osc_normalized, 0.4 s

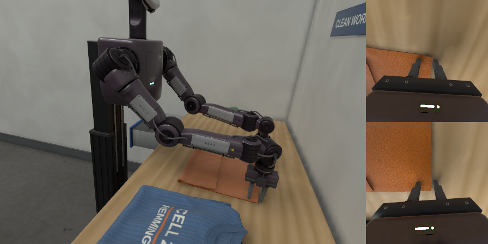R 628 -142 815, -5 0 -100, 100 0 -5, 34. L 629 114 814, -5 0 -100, 100 0 -5, 34. Base. Camera 528 -905 1372, -25 90 -36, 95 29 7

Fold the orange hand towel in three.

[0.000, 0.000, -0.003, 0.000, 0.000, 0.000, 0.44, 0.000, 0.006, -0.001, 0.000, 0.000, 0.000, 0.43, 0.000, 0.000, 0.000]
